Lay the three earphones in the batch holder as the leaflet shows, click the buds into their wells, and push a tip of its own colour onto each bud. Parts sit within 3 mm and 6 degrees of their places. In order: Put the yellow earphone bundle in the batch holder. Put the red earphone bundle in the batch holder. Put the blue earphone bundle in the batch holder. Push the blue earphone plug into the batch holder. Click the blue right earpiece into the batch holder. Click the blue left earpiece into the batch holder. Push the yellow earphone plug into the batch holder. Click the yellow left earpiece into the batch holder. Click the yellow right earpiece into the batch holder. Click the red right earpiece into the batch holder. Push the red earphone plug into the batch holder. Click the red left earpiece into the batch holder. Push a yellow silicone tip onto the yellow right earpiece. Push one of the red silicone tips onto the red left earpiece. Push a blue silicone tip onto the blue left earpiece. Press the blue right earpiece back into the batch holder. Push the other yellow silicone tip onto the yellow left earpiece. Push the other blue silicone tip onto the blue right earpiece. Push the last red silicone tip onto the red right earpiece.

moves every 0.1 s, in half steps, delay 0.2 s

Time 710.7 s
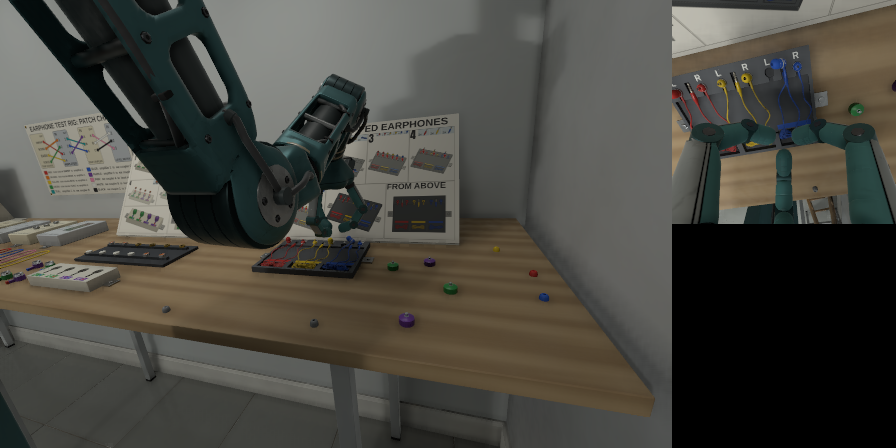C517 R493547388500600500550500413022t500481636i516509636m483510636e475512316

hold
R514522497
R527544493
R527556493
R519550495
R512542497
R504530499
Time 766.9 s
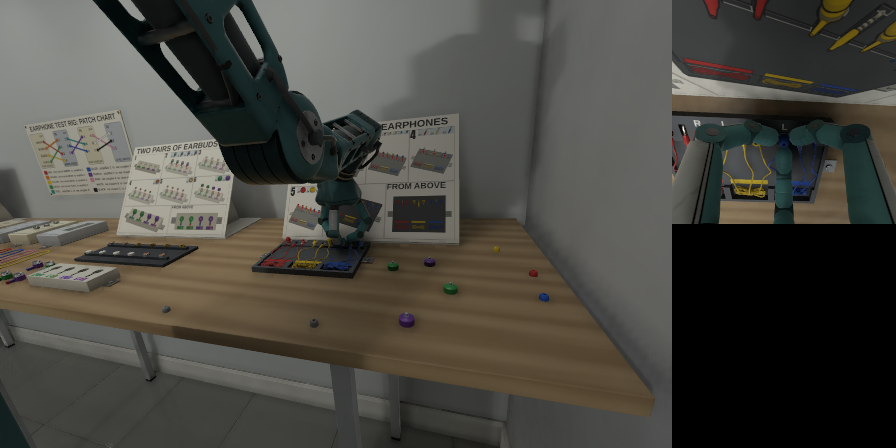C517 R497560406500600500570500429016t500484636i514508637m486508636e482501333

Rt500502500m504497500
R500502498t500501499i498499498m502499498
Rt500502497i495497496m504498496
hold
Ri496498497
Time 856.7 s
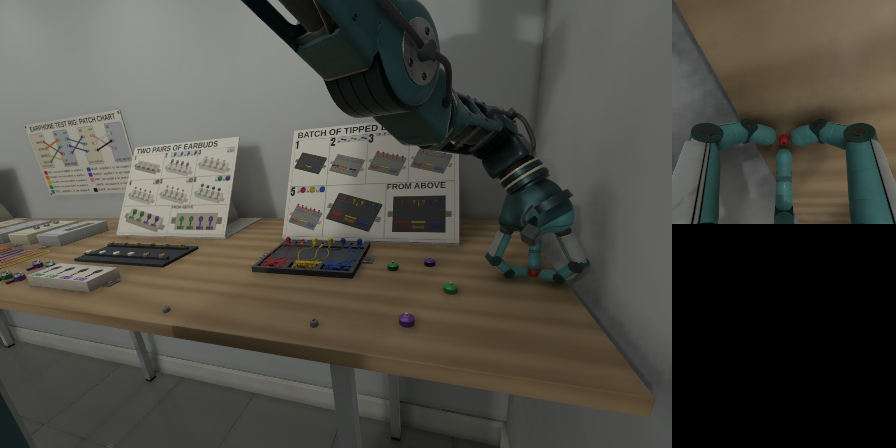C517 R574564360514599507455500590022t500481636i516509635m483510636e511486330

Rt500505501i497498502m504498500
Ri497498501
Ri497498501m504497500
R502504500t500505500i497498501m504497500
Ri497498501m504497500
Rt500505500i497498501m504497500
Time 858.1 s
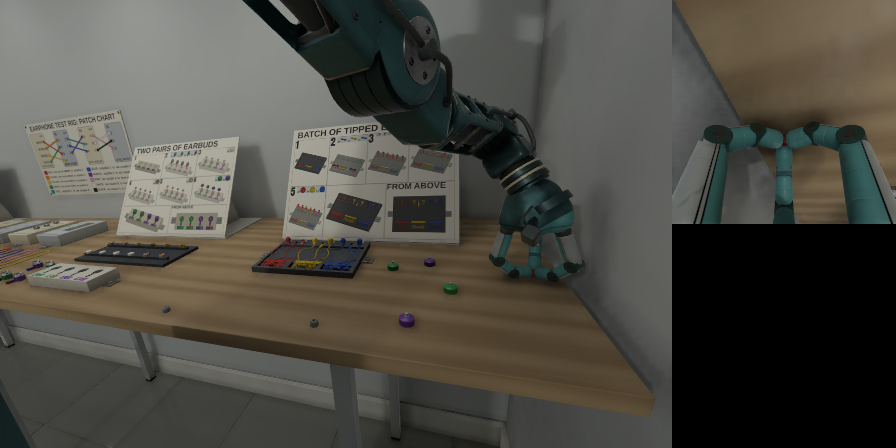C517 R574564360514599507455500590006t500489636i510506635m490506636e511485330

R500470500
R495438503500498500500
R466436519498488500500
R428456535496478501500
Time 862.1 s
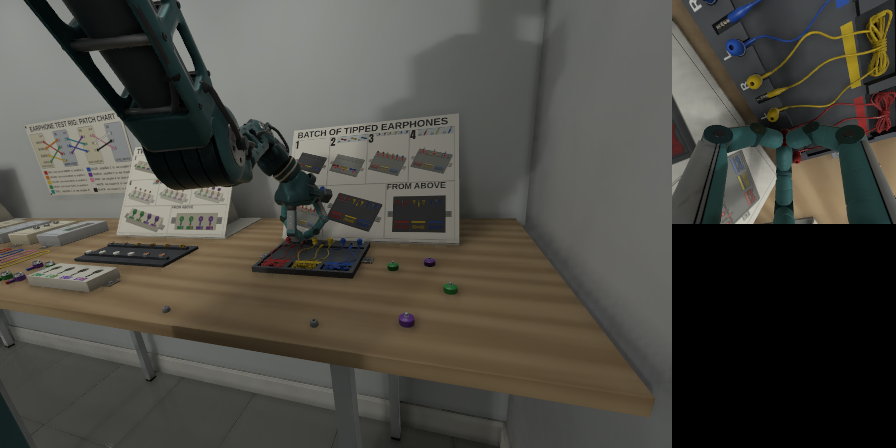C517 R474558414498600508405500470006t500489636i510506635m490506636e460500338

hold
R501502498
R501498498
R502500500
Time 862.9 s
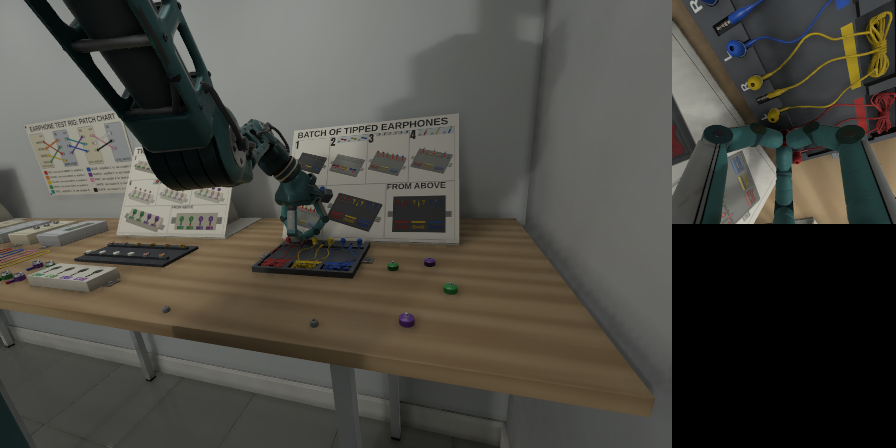C517 R474558414498600508405500470006t500489636i510506635m490506637e460501338

Rm505499498
Rm504499498
Rm504499498
Rm505499498
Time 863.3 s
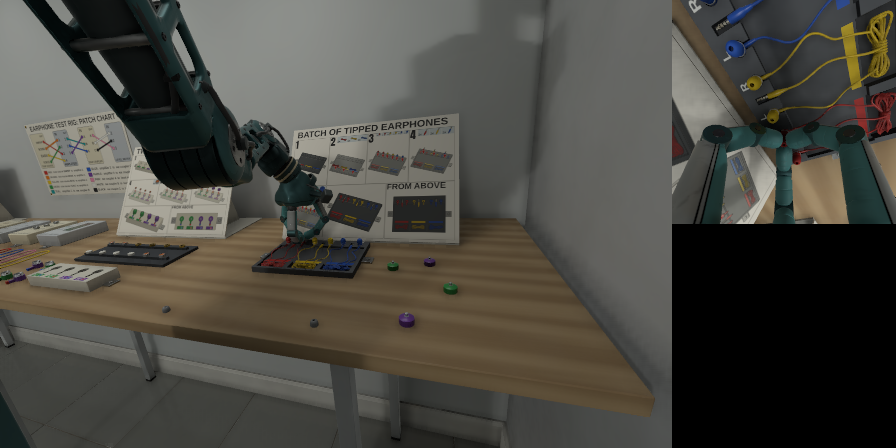C517 R474558414498600508405500470007t500489636i510506635m490506636e460501338

Rm505499498
Rm505499498
R500500500m505499498
R500496502m505499498
R500500502m505499497
R500504502m505499497
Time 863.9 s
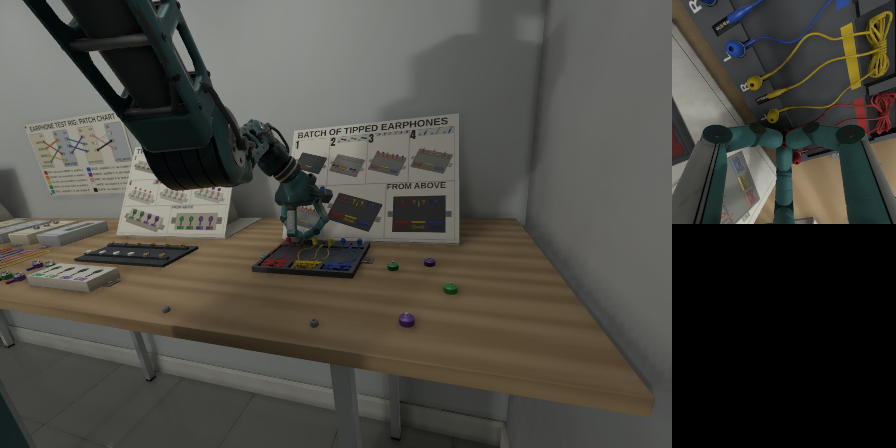C517 R474558413498600508405500470006t500489636i510506635m490506637e460501338

R500506500i496497497m505499497
Rm505499497
Rm505499497
R500506500m505499497
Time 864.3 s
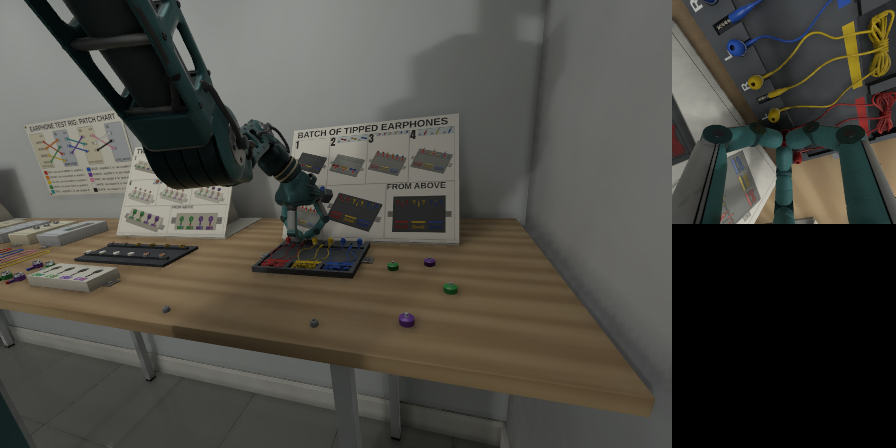C517 R474558414498600508405500470006t500489636i510506635m490506636e460500338

Rm505499498
Rm505499498
Rm505499498
Rm505499497
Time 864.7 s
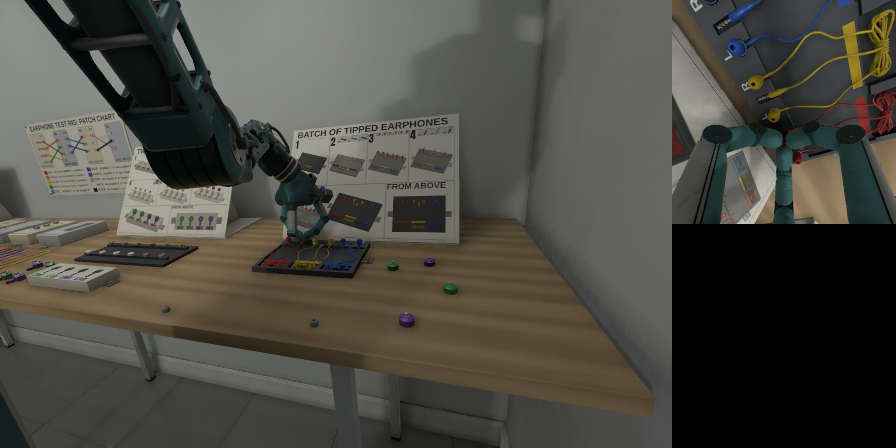C517 R474558414498600508405500470007t500489636i510506635m490506636e460500338

hold
R500500498
R498496499
R498500500
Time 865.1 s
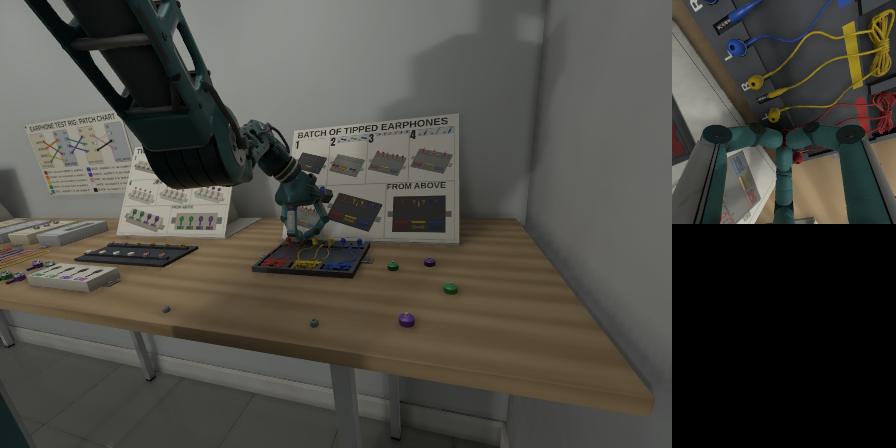C517 R474558414498600508405500470007t500489636i510506635m490506636e460500338

R500504500
R500506500
hold
R500506500
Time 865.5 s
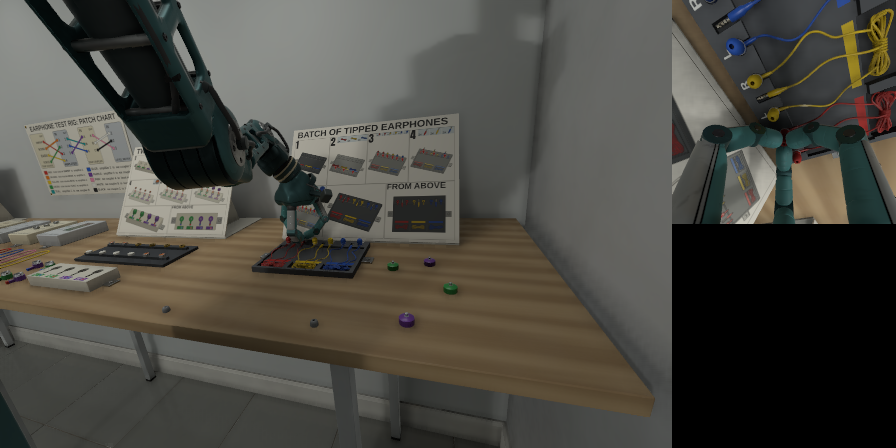C517 R474558414498600508405500470007t500489636i510506635m490506636e460500338

hold
hold
R500500498
R500496498
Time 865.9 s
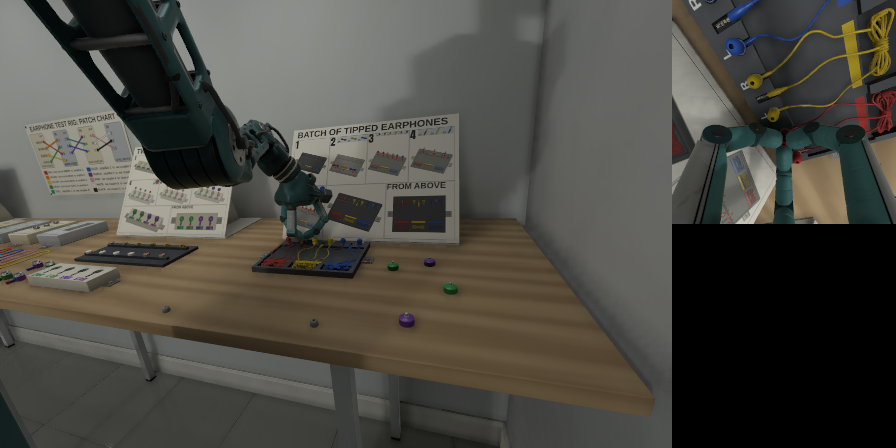C517 R474558414498600508405500470007t500489636i510506634m490506636e460500338

R500500500
R500504500
R500506500
hold
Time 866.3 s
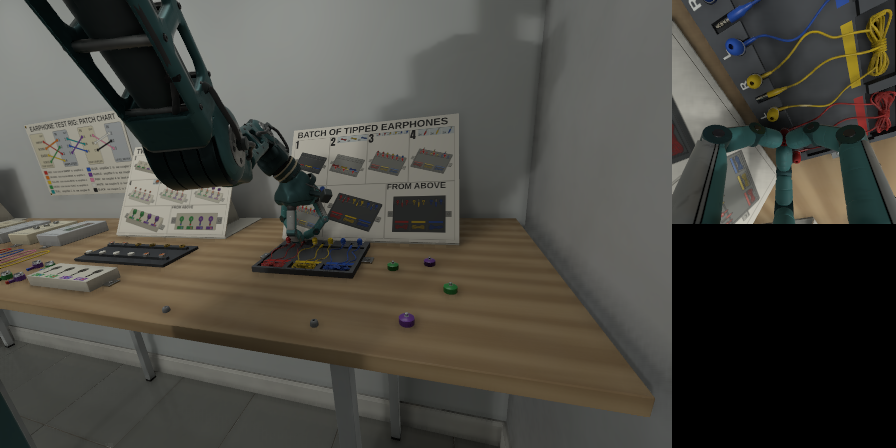C517 R474558414498600508405500470007t500489636i510506635m490506636e460501338

R500506500
hold
hold
R500500498
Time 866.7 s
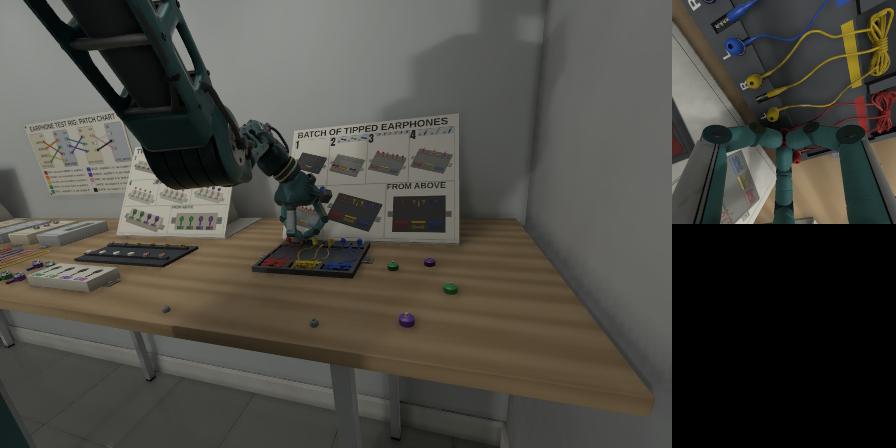C517 R474558414498600508405500470007t500489636i510506634m490506636e460500338

R500496498
R500500498
R500504500
R501506498
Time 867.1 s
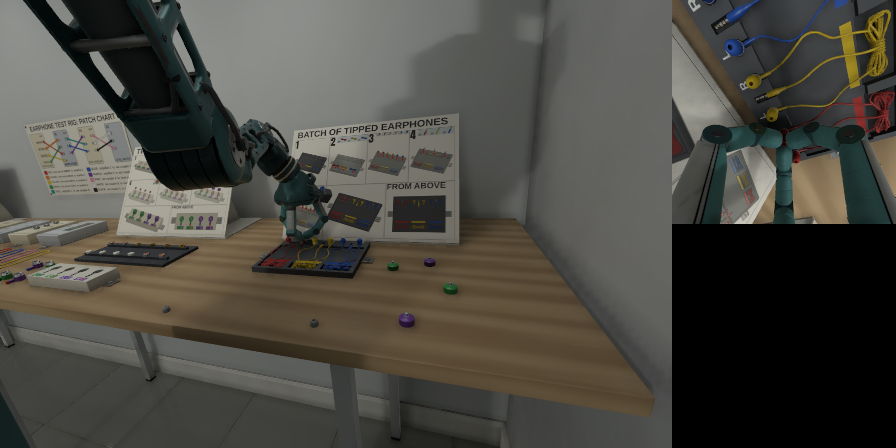C517 R474558414498600508405500470007t500489636i510506635m490506636e460501338

R501506498
hold
R500506500
hold
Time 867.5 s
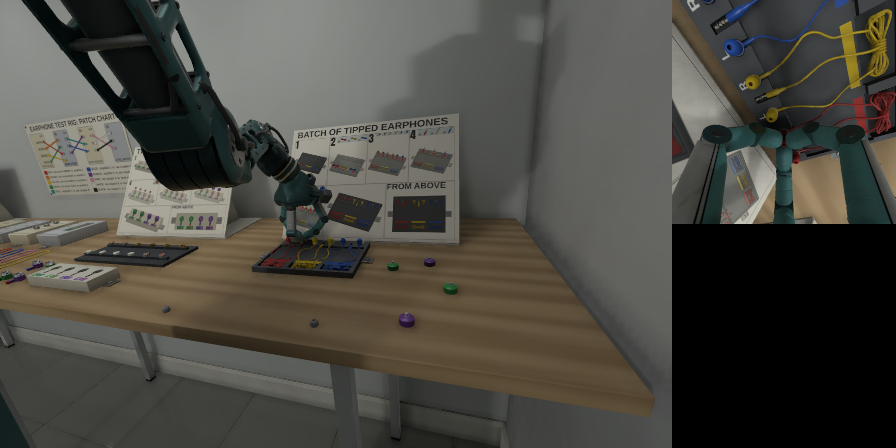C517 R474558413498600508405500470007t500489636i510506635m490506636e460501337

Ri497497498m505499497
hold
hold
R502500500
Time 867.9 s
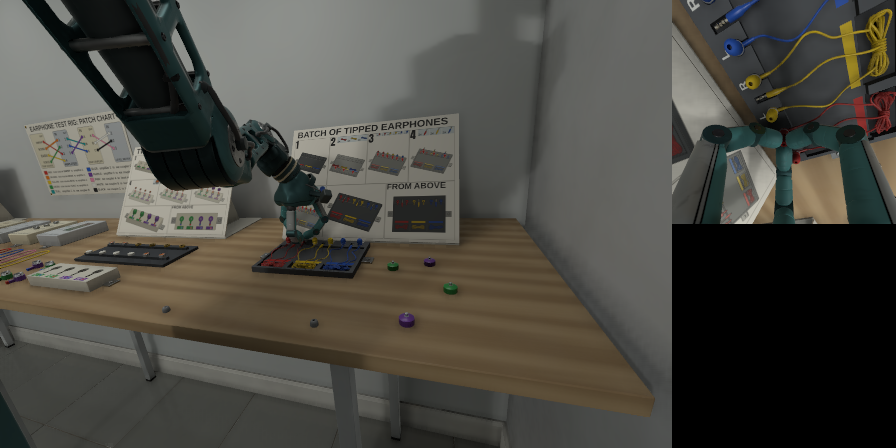C517 R474558414498600508405500470007t500489636i510506635m490506636e459501338

R501496498
R502500500
R502504500i496497497m505499497
R502506500i496497497m505499497
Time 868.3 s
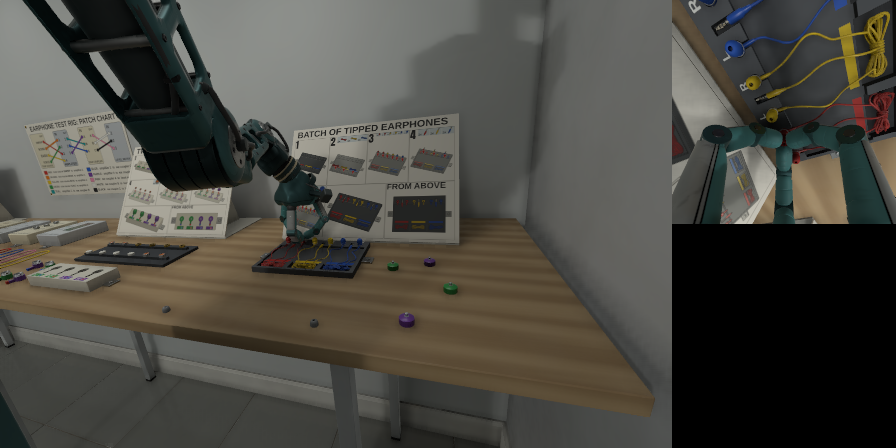C517 R474558413498600508405500470007t500489636i510506635m490506636e460501337

Rm505499497
R500504500i496497497m505499497
hold
hold
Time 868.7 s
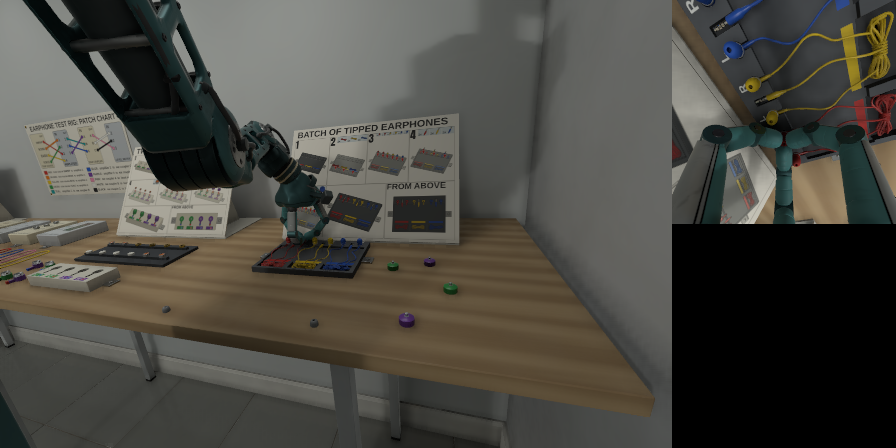C517 R474559413498600508405500470007t500489636i510506635m490506636e460501337

R500502500
R500506500
R500508500
R500510500i497497498m504499497
hold
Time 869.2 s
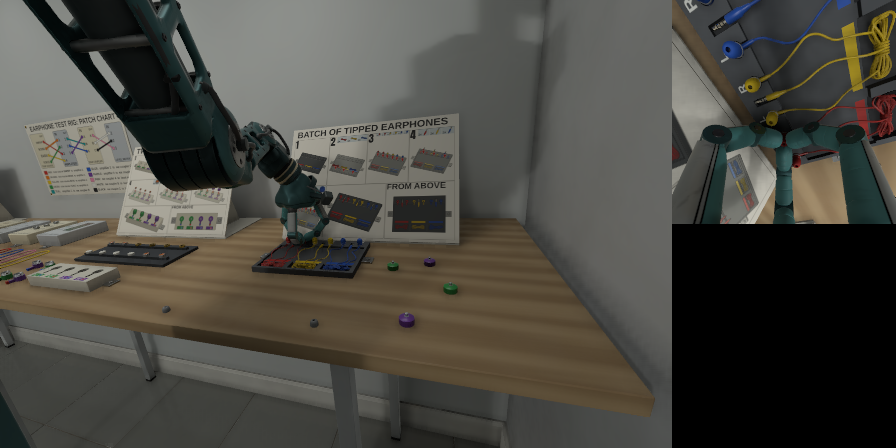C517 R474559413498600508405500470007t500489636i510506635m490506636e460501337

hold
hold
R500504500
R500500500
R500496500
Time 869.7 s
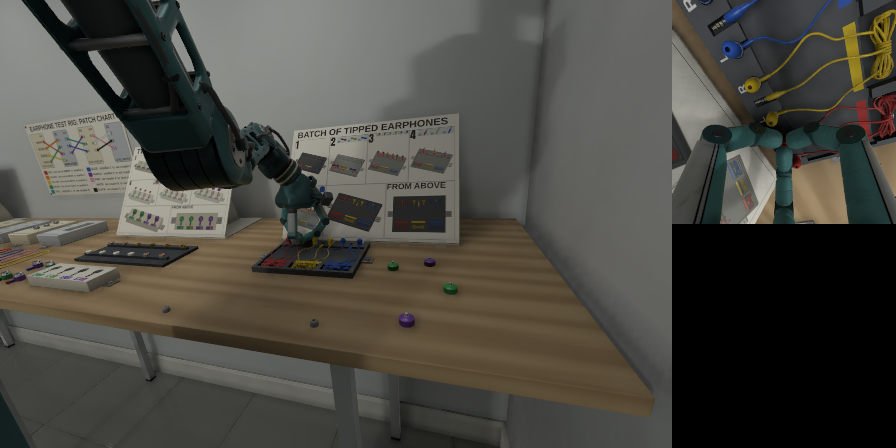C517 R474560413498600508405500470007t500489636i510506635m490506635e460501337

R500492500i496496497m504499498
hold
Rt500502499i496496497m504499498
R500496500i496497497m504499498
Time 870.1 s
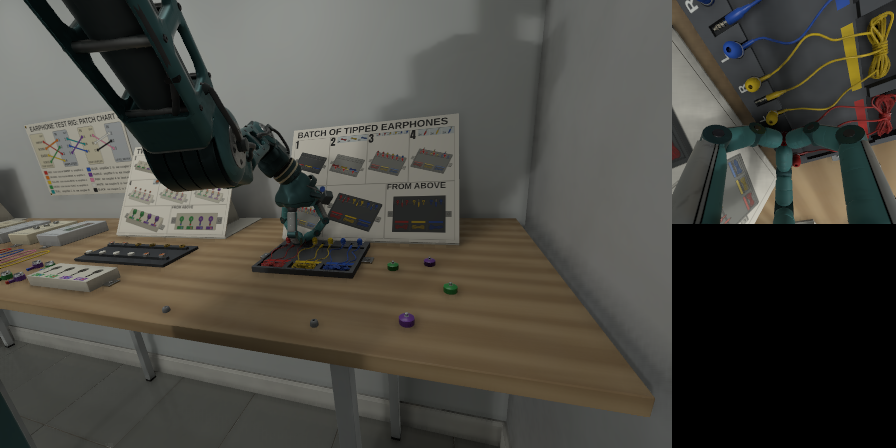C517 R474559413498600508405500470007t500489636i510506635m490506636e460501337

Ri497497497m504499498
Ri497497497m504499498
Ri497497497m504499498
Rt500502499i498497498m503499498
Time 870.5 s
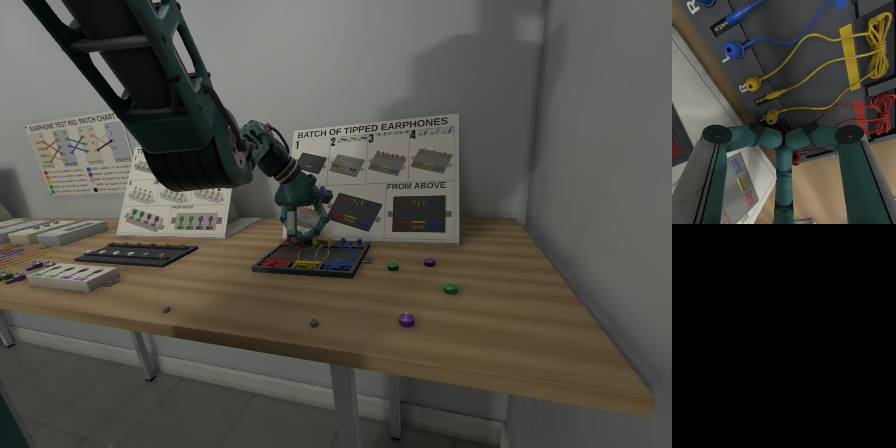C517 R474559413498600508405500470006t500488637i510506635m490506636e460501337

Rt500501499i499499499m501500499
R500498500t500499500i501500500m499500500
Rt500498500i502501500m498501500
Rt500497500i503502500m497502500
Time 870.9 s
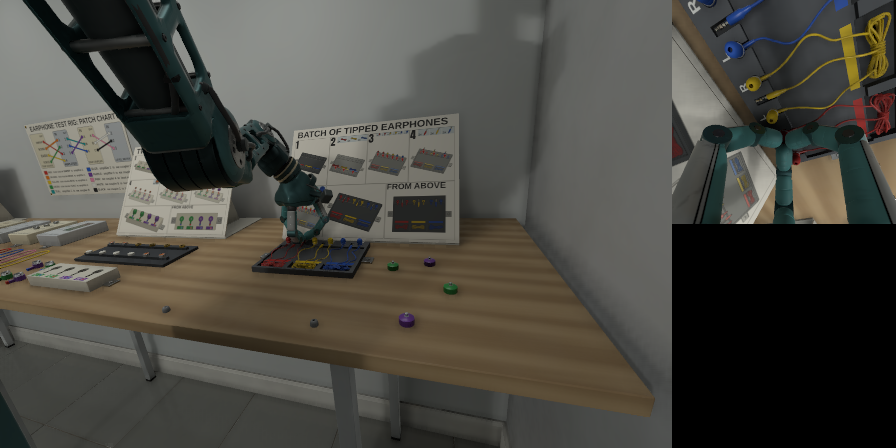C517 R474558413498600508405500470006t500489636i509505635m490506636e460501337

R500500500t500496500i503502501m497502500
hold
Ri502501501
Ri501501501
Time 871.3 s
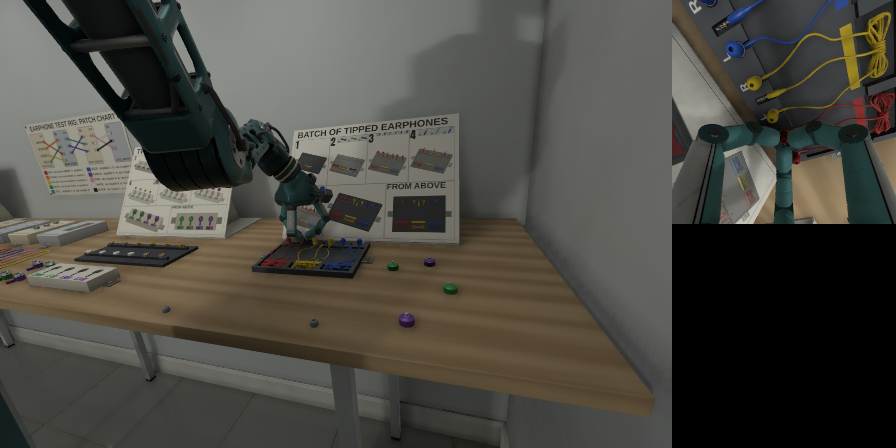C517 R474558413498600508405500470013t500485636i512507635m487507636e460501337

R500498500
R500496500
R500492500
R500492498
R500494498
hold
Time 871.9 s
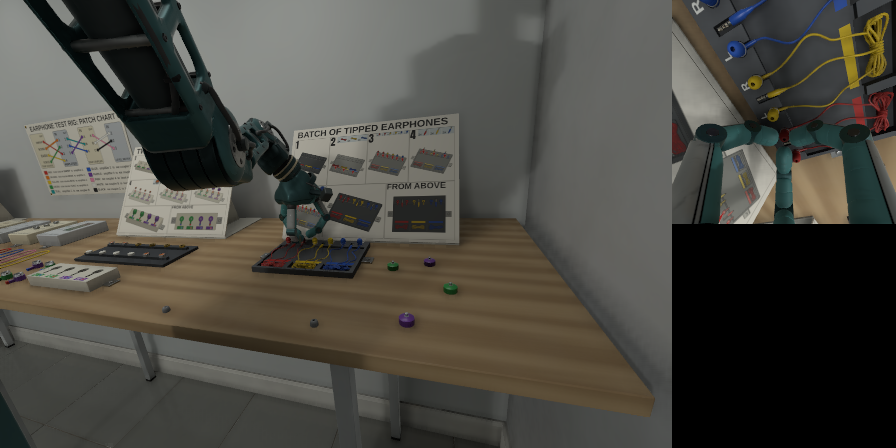C517 R474557413498600508405500470015t500484636i514508636m487508636e460501337

hold
hold
R496478476498502500500t500495500i505503500m495503500
R490456447496504499500t500489500i510506500m490506500
R484450415494508500500t500485501i514508501m486508501
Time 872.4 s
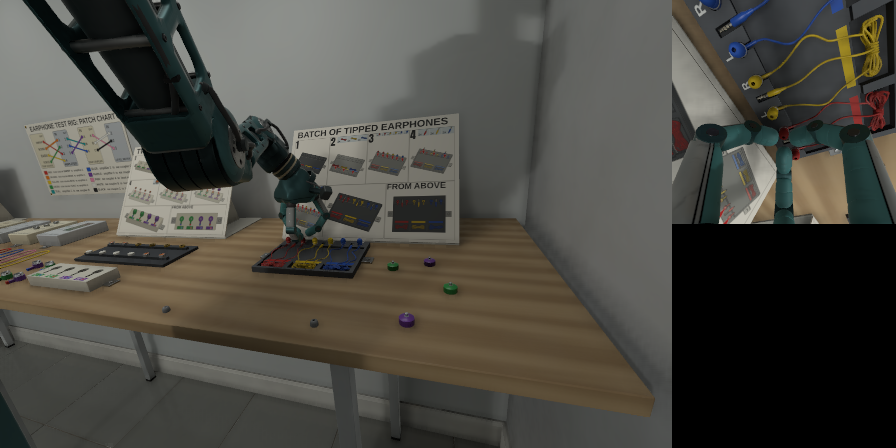C517 R474557413498600508405500470015t500484636i514508636m487508636e460501337

R481456395491510498500t500488501i511507502m489507502
R483464395491510498500t500493501
R485470409491510498500
R488478429
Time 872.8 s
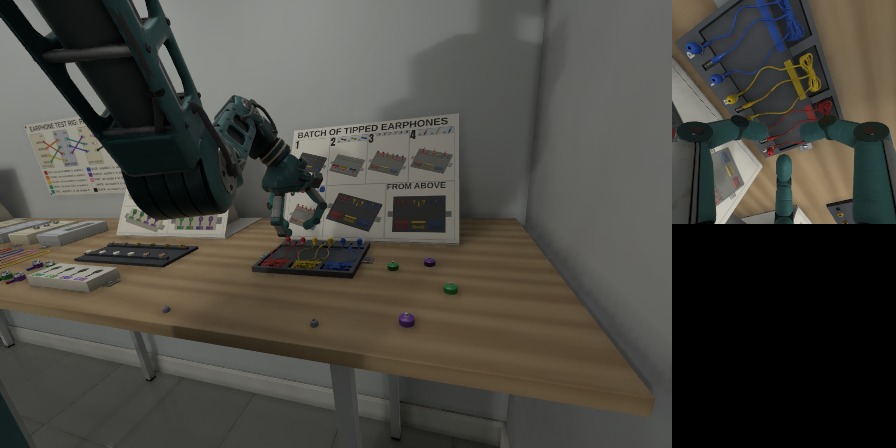C517 R471547398499600505403500475044t500469637i526515637m474515637e458508327

R491484449494504500500
R497492472
hold
R500500498
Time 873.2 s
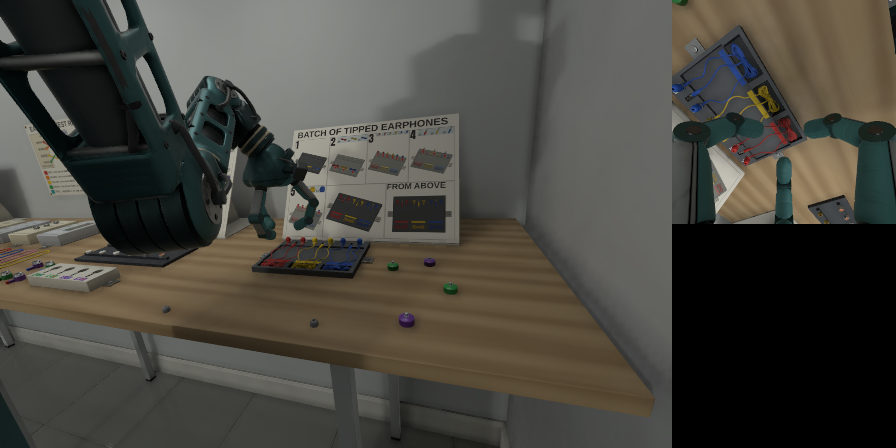C517 R468542381500600501402500480050t500467638i529517638m472516638e457512318

hold
hold
R487528520490502502500t500504499i498499499m502499499
R475556538481502507500t500509499i493496499m507496499
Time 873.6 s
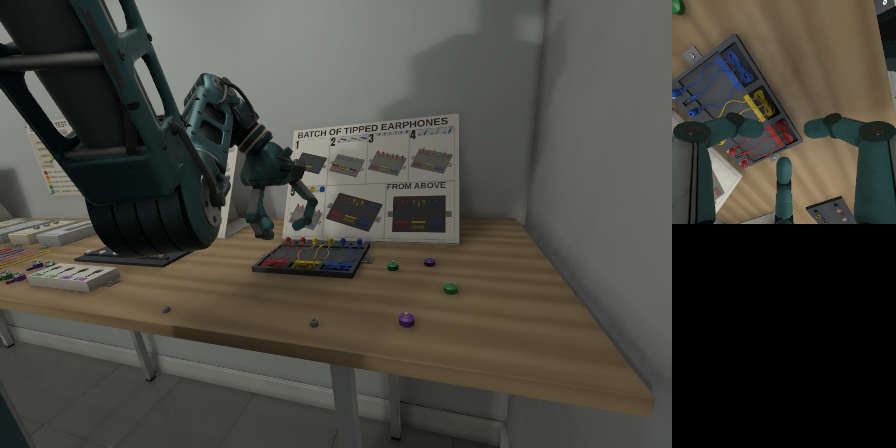C517 R468542381500600500402500480050t500467638i529517638m472516638e457512318

R469572547475502508500t500512499i490494499m510494499
R470570543477502508500t500508499i491495499m510494499
R480560528485502506500t500506499i490494499m510494499
R490546511t500504500i495497500m505497500
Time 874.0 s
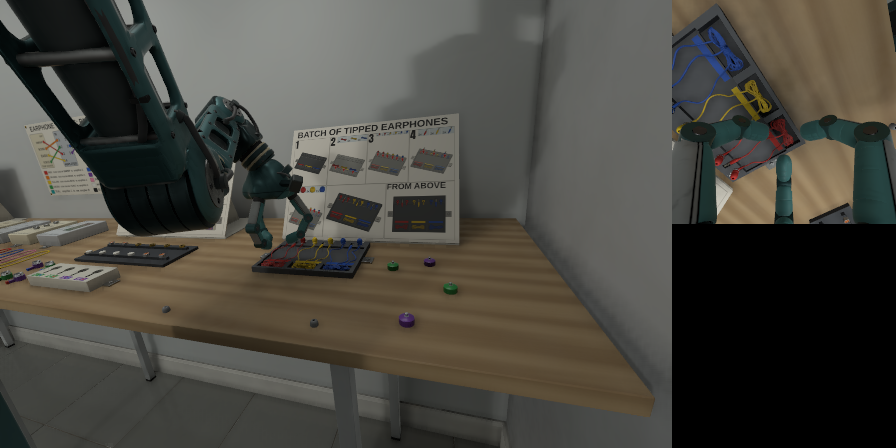C517 R464551387496599489402494481036t500475637i523513637m477513637e456508326

R498524500t500502500i496497500m504498500
R498508499502498500500t500502500
R500502498502494500500t500503500
R500502500500488500500t500501499i497498498m503498498
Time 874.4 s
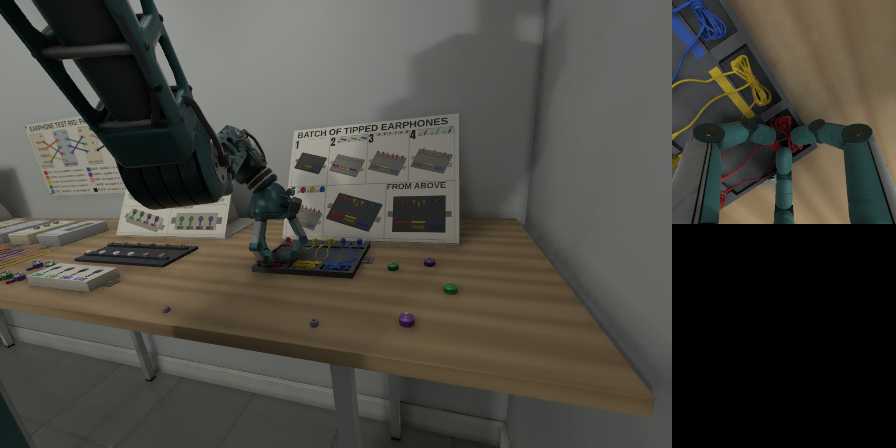C517 R461561390493598482402490483019t500481636i515509637m486508636e455504332

R500502500500486500500t500502498i494497497m505497497
R498502500500484500500t500502498
R500502500500484500500t500502499
R500500500500486500500t500501502i503502502m496502503
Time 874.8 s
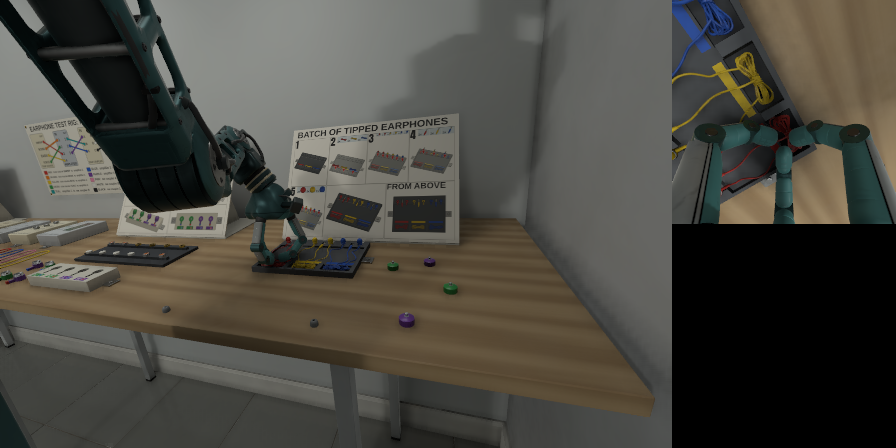C517 R461561390495598482404490475011t500483635i511507635m489506634e455505331

R500500500500492500500
Rm495503503
R500498498m495503503
R500494498
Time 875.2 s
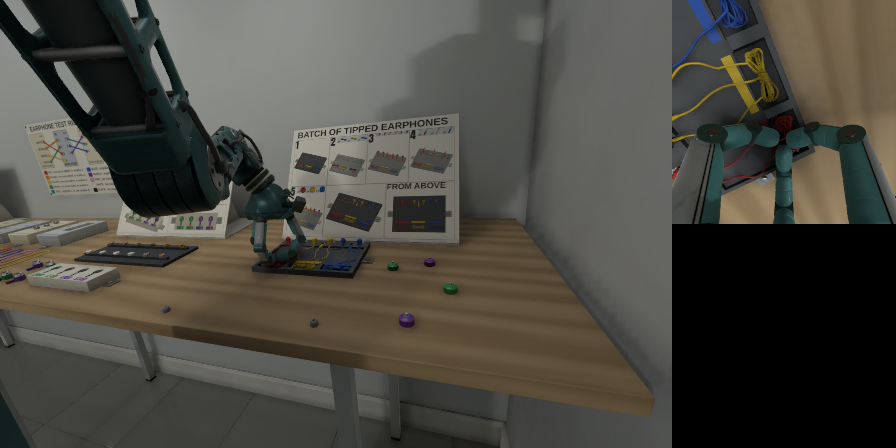C517 R461561390496598481406490467010t500485636i511506635m489506635e455506330

R500488500
R500484500
R500486500m501499500
R500494500m502499499
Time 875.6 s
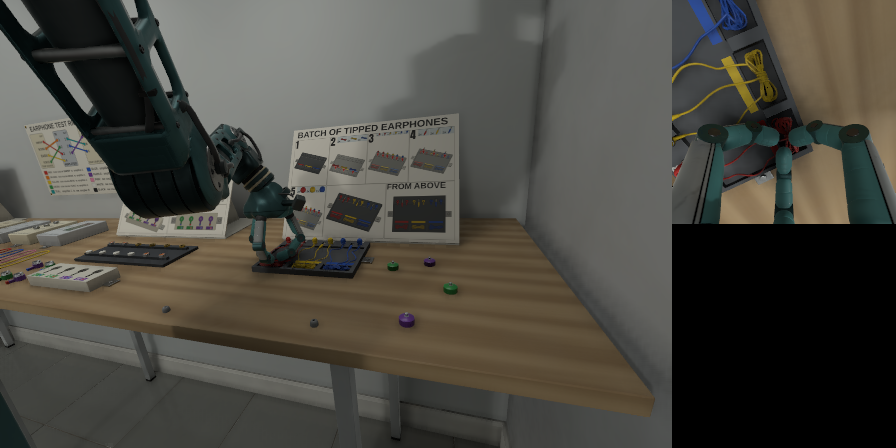C517 R461560390496598481406490467015t500485637i513508636m485509637e455506330

hold
hold
R494480508510508498500t500501499i499499499m502499498
R486462516519514495500t500505497i494497496m506496496
